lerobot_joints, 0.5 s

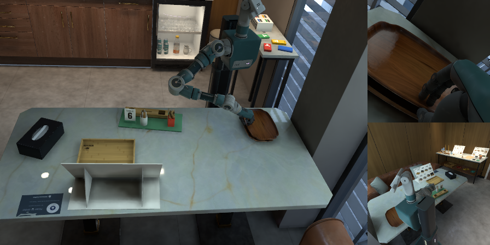R joints 36 59 -65 123 75 -36 -24, 384 -33 794, 7 24 -97, 28 93 25, 9, tips 16 30 123, 24 56 125, 6 54 125, -10 40 66, -21 39 60. Torso joints 646. Base. Camera 1700 -1038 2065, -71 31 -64, 33 94 9
{"j1.pos": 36.4, "j2.pos": 58.6, "j3.pos": -65.3, "j4.pos": 122.9, "j5.pos": 74.6, "j6.pos": -35.6, "j7.pos": -23.9, "grip.pos": 10, "thumb_x.pos": 15.8, "thumb_y.pos": 30.5, "thumb_z.pos": 122.9, "index_x.pos": 24.0, "index_y.pos": 55.8, "index_z.pos": 125.1, "middle_x.pos": 6.1, "middle_y.pos": 53.9, "middle_z.pos": 125.3, "ring_x.pos": -9.8, "ring_y.pos": 40.3, "ring_z.pos": 65.9, "little_x.pos": -21.5, "little_y.pos": 38.7, "little_z.pos": 59.5, "t1.pos": 645.9, "forward.pos": 0.0, "left.pos": 0.0, "turn_left.pos": 0.0}

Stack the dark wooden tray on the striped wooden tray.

{"j1.pos": 36.2, "j2.pos": 58.5, "j3.pos": -65.5, "j4.pos": 122.7, "j5.pos": 74.4, "j6.pos": -35.6, "j7.pos": -24.0, "grip.pos": 0, "thumb_x.pos": 17.3, "thumb_y.pos": 52.0, "thumb_z.pos": 116.0, "index_x.pos": 21.5, "index_y.pos": 42.9, "index_z.pos": 120.7, "middle_x.pos": 5.2, "middle_y.pos": 40.5, "middle_z.pos": 119.1, "ring_x.pos": -9.8, "ring_y.pos": 40.3, "ring_z.pos": 63.4, "little_x.pos": -21.0, "little_y.pos": 39.2, "little_z.pos": 57.0, "t1.pos": 645.7, "forward.pos": 0.1, "left.pos": 0.1, "turn_left.pos": 0.0}
